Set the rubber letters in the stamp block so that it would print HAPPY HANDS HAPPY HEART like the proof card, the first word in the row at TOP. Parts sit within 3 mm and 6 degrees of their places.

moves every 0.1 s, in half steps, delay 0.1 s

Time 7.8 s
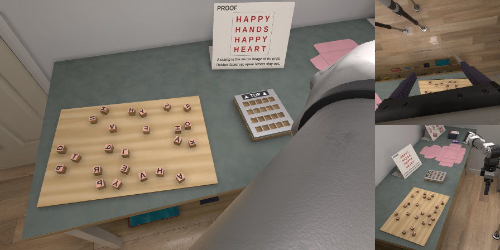C556 R485567224500600500405500469110e554531279

hold
B503501499
B512505498
B524510496
B537515494
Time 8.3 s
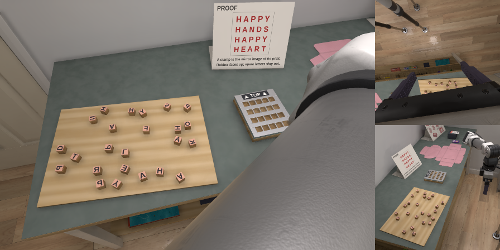C556 R484567226499600501405500469110e553531281

B547518492
B555521491
B559523491
B562524490
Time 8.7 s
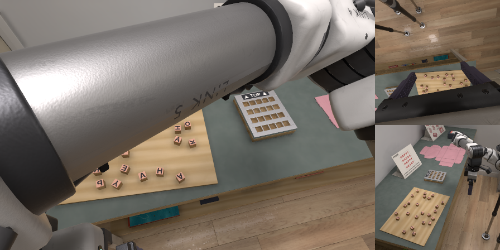C556 R472567246500600500404500471110e544531297

B561524490
B558523490
B552520492
B544517493
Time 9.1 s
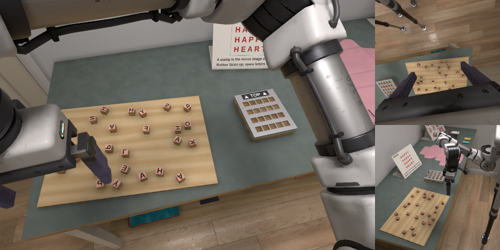C556 R458567271500600500403500474110e531531320

B534513494
B522509496
B509504498
hold
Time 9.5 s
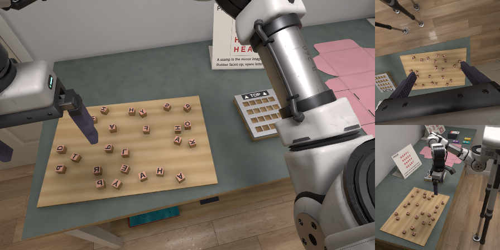C556 R451568284500600500403500475110e524531334

hold
hold
hold
hold
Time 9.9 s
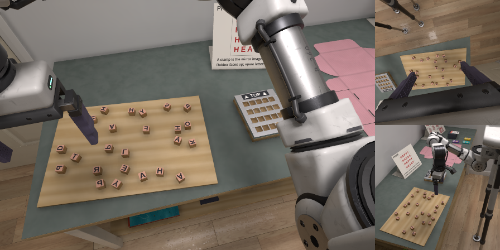C556 R451567284500600500403500475110e524531334

hold
R499516502500512500460
R494538506500528500460
R491564511500546500460
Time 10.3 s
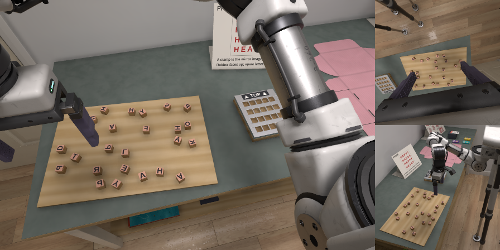C556 R451570284500600500402500481110e524532334

R489584515500558500460
R485604519500562500460e492554521
R482614519500564500460e487564522
R481618521500564500470e490554517
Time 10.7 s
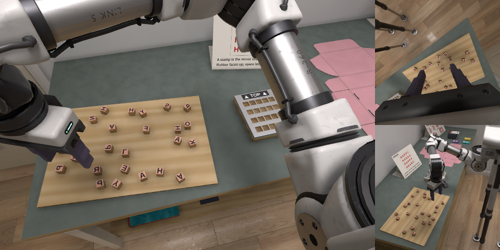C556 R448588287500600500402500522054e524537337

R483616522500564500500
R483616522499564502500
R480616523499566502500
R480612523500566500500
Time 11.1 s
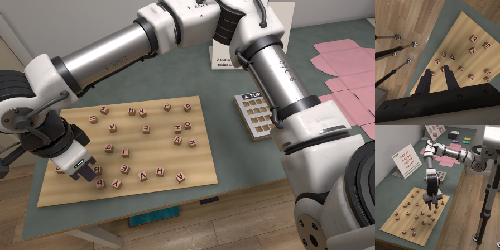C556 R444613292500600500423500564031e522547340

R481602521500564500500
R486584517502556501500
R489564515502548501500
R493540508499530502500
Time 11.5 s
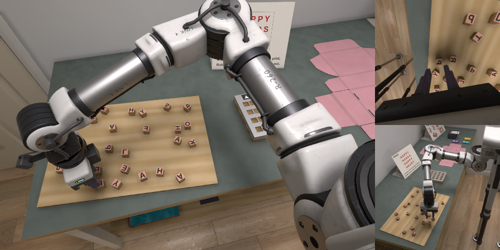C556 R440633296501600500457500590031e518555340

R495520504499512502500
R499508502
hold
R501500498500500500500
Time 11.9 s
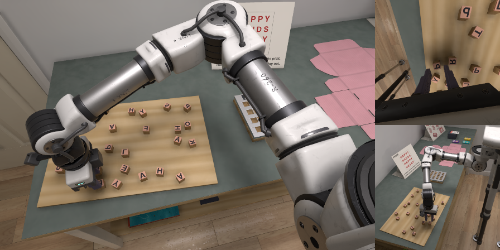C556 R439637297500600500466500594031e517558340

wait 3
R500504500
R500510500
R500518500
R500522500
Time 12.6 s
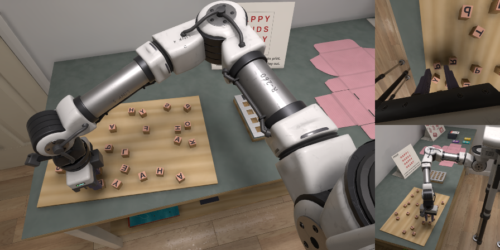C556 R440638297500600500466500594031e517558340

R500522500
R500520500
R500516500
R500514500
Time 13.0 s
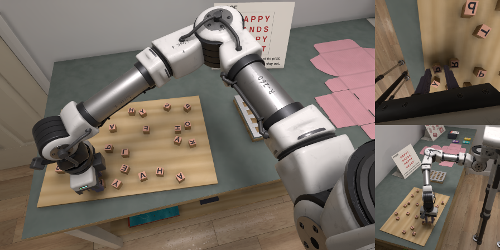C556 R440643297500600500466500594031e517561340

R500510500
hold
hold
R500500500500500500469
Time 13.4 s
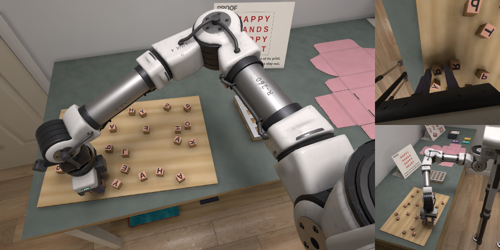C556 R439645297500600500466500594031e516562340

hold
hold
hold
hold
hold
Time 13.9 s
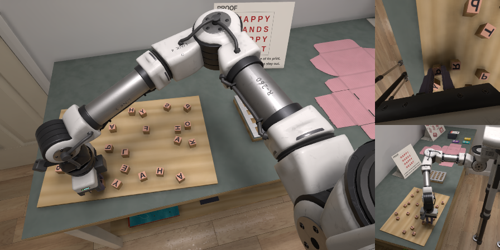C556 R439645297500600500466500594019e516562340

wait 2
R500484500
R503464502
R521446508
R543440518
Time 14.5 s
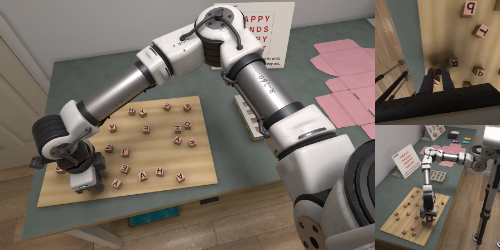C556 R440640297500600500466500594019e517560340

R574456531500502500500
R598476543
R609492547500502500500
R613498549501502498500
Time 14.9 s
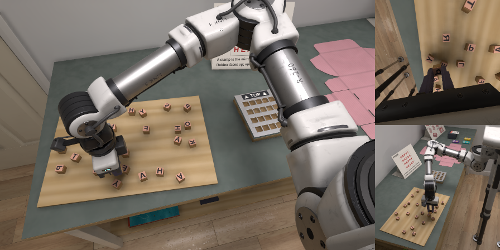C556 R456632304499600500467500594019e533553344

R614502547499504497500
R613500549
R613500549500502500500
R611500548500502500500
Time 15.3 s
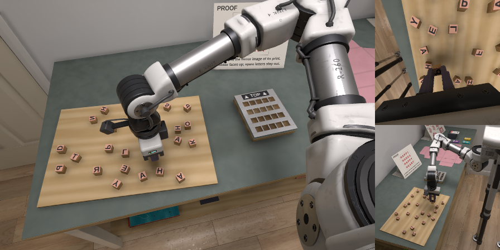C556 R480632315500600500469500595019e559550346

R612500546500504500500
R611500548
R613500549501502498500
R613500549501502498500e617500434
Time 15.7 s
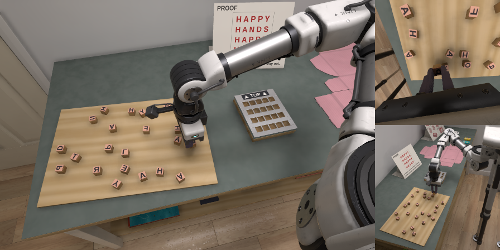C556 R503632325499600500471500596019e587548338

R611500548500504500500
R610500550
R610502550501504498500
R611502548
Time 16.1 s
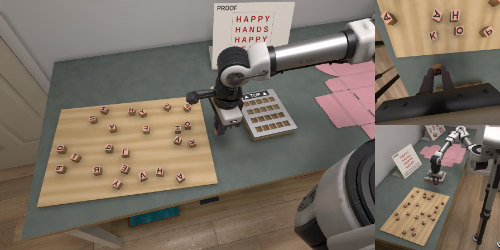C556 R527632336499600500473500596019e611548323

R611500548
R611500548500502500500
R609502547500504500500
R601504545
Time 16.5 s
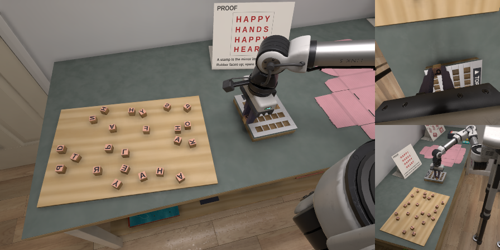C556 R550632346499600500474500597019e626548306

R583506536
R560510528
R535510516
R515510506
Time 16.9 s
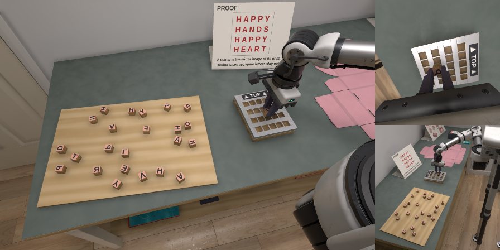C556 R566634353499600500475500597019e631549296

R503506502
hold
R500500500500502500500
hold
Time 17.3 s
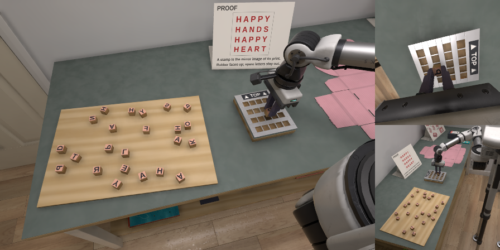C556 R567635354500600500475500597019e632550295

hold
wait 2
R503504502497500498500
R506508501495500497500
R506510501495500497500
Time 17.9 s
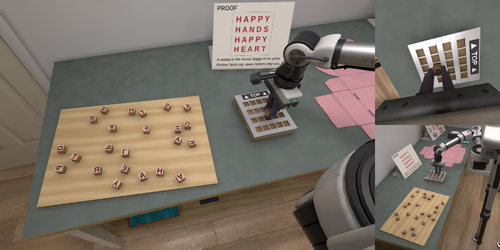C556 R567635354501600499476501597019e632550296

R504510500
R502512501
R500512500
R498512499
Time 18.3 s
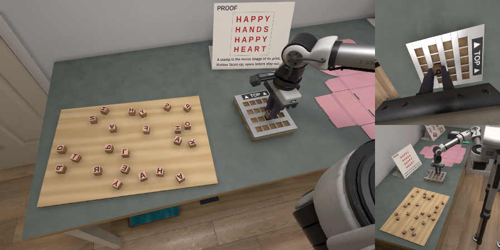C556 R568637354502600497476503597019e631551297

R500512500
R500512500
R500512500
R500512500
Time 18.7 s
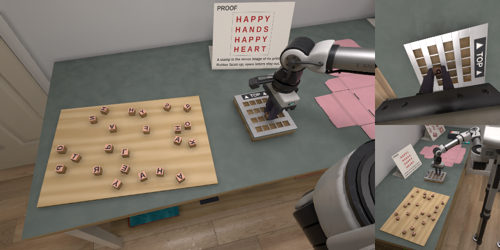C556 R568640354502600497476503597019e631552298

R500510500
hold
hold
R500502500500500500510
R500502500500500500507
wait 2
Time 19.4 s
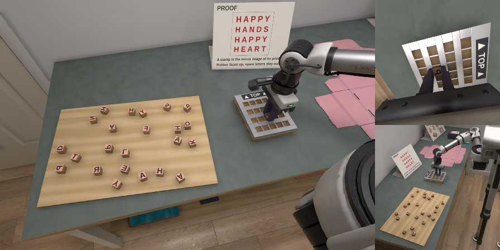C556 R568641354502600497476503597019e631553298

hold
hold
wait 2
R500482500
R496466495500498500505
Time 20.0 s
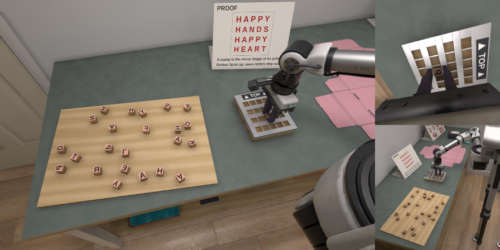C556 R568642354502600497476503597026e631553298

R469460482500490500500
R436466470499480502500
R408478459501462503500
R395490451501446503500
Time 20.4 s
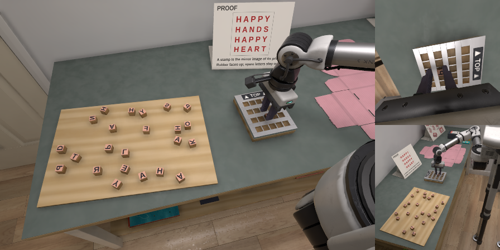C556 R561635350501600497469503595026e630549299

R389498448502436501500
R389500448501430503500
R389500448501428503500
R389500448501428503500
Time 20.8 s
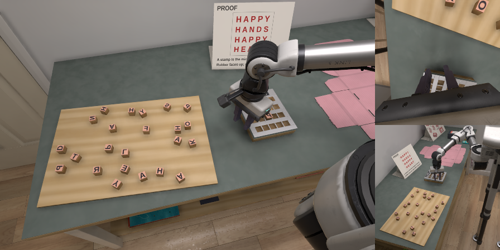C556 R539633340501600499432502573031e621549312

R388500447501428503500
R388500447501428503500
R389500448502428501500
R388500449502428501500e382516573
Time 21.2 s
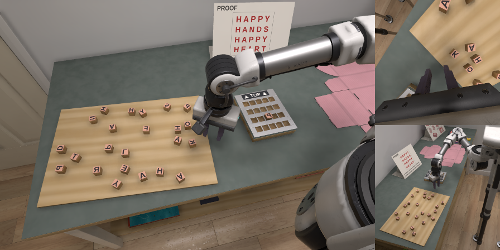C556 R516633328500600500404500529031e603551330

R388500449499428502500e376518562
R389500448499430502500e370518552
R389500448500430500500e367516543
R388500449500428500500
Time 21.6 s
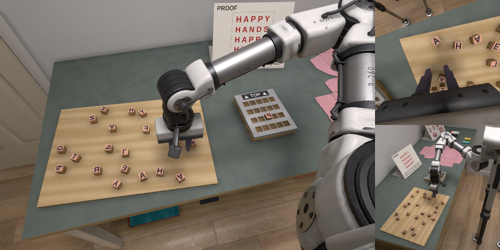C556 R492633317500600500403500477031e577554343

R388500449499428502500
R388500449499430502500
R393504450499432502500
R401510452499438502500
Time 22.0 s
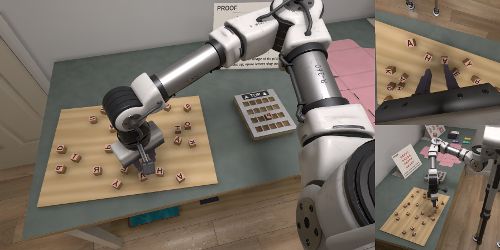C556 R469633306500600500427500432031e548557347

R423518462501454503500
R445524475502472501500
R470522487502486501500
R489518496
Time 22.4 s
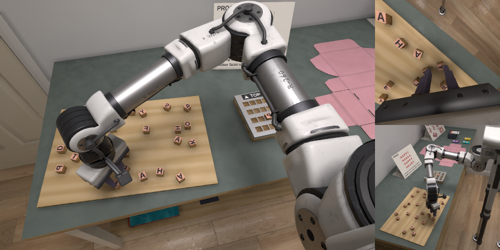C556 R452637298500600500454500411031e529561345

hold
hold
hold
hold
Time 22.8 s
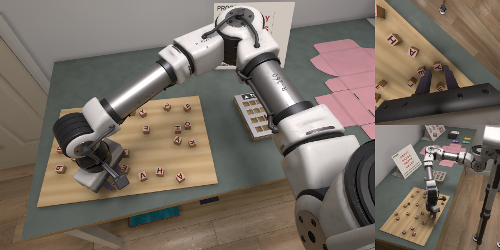C556 R451639297500600500456500410031e527562344

hold
R500508500
R500516500
R498522499
R500522500
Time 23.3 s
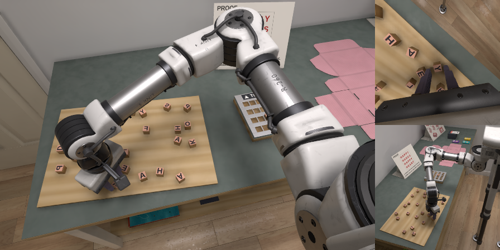C556 R451641297500600501456500410031e527563344

R501518498
R500512500
R500508500
hold
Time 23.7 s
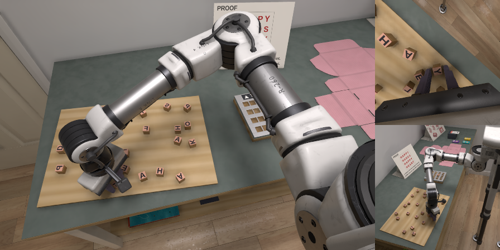C556 R451644297500600501456500410031e526565344

hold
R500500500498500499469
hold
R500500500500500500500
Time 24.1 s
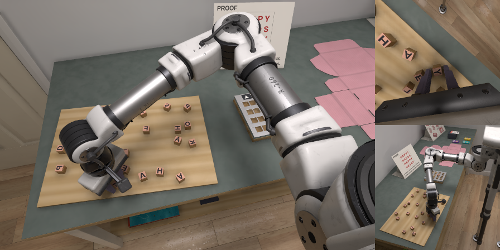C556 R451645297500600500456500410031e526565344

hold
hold
hold
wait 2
R500482500
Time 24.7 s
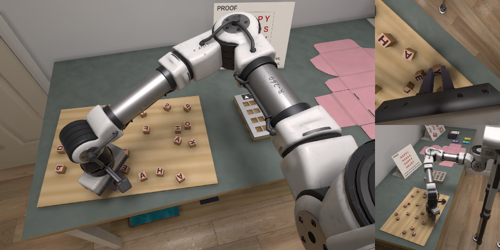C556 R451645297500600500456500410019e526565344

R503464502500502500500
R524446511500508500500
R549442524500518500500
R576456540500538500500
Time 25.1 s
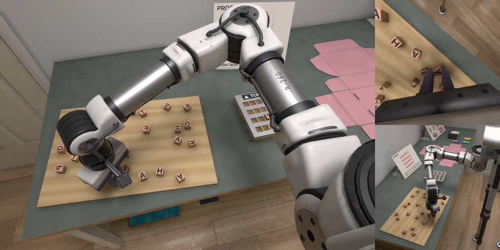C556 R454637298500600500453500412019e529562345

R600480551498556499500
R611494555498570499500
R614498554498578499500
R614500554501580498500
